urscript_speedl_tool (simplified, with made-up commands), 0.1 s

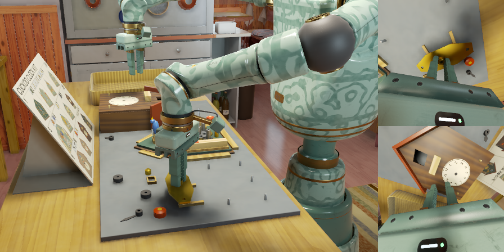R -174 301 1268, 0 100 0, -69 0 -73, 21. L -25 421 764, 0 100 0, -45 0 -89, 16. Base. Camera 475, 0 36 93, 100 1 0

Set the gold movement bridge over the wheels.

right: speedl(in_tool([0.000, 0.000, 0.000, 0.00, 0.00, 0.00]), a=5)
right: rq_move(205)
left: speedl(in_tool([-0.026, -0.098, -0.171, -0.01, -0.02, 0.56]), a=5)
left: rq_move(255)
set_base([0.000, 0.000, 0.00])
